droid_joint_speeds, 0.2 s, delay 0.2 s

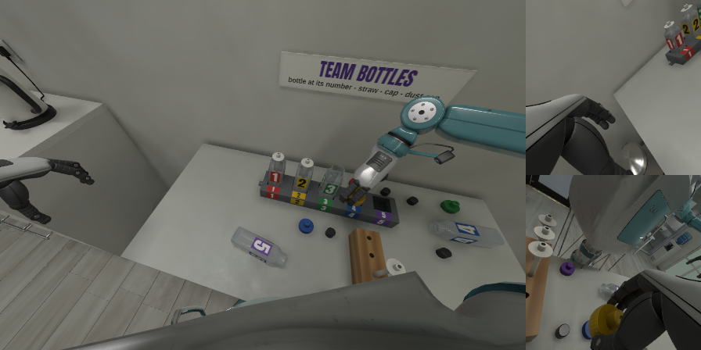R joints 93 77 -99 113 123 -75 -89, 328 -302 217, 0 1 -100, -43 90 1, 43, tips 16 15 124, 21 73 125, 3 74 125. L joints 113 96 -103 125 88 -57 5, 398 374 292, 0 0 -100, -90 43 0, 85, tips 15 3 124, 21 -97 125, 4 -97 125. Torso joints 353. Base. Camera 128 -13 622, 61 -11 -79, -18 -98 0

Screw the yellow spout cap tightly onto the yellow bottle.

[-0.01, -0.03, 0.00, -0.04, 0.01, 0.00, -0.01, 0.70, 0.000, 0.000, 0.000, 0.000, 0.000, 0.000, 0.000, 0.000, 0.000, -0.01, -0.03, -0.01, -0.02, 0.00, 0.01, 0.00, 0.12, 0.000, 0.000, 0.000, 0.000, 0.000, 0.000, 0.000, 0.000, 0.000, 0.000, 0.026, 0.025, 0.06]
